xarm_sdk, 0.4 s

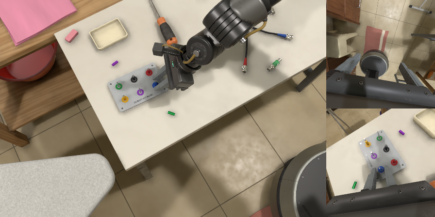R 535 -666 847, 54 -20 -82, -35 -94 0, 22. L 528 -3 947, 0 0 -100, 0 -100 0, 110. Camera 674 -353 1671, -13 -28 -95, -87 49 -2
right.set_servo_cartesian([534.7, -666.2, 847.4, -179.9, -35.1, -20.3])
right.set_gripper_position(171)
left.set_servo_cartesian([527.6, -3.0, 946.9, -180.0, 0.0, 0.0])
left.set_gripper_position(850)

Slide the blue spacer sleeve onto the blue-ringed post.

right.set_servo_cartesian([534.7, -666.5, 856.9, -179.9, -35.0, -20.3])
left.set_servo_cartesian([527.5, -3.0, 947.0, -180.0, 0.0, 0.0])
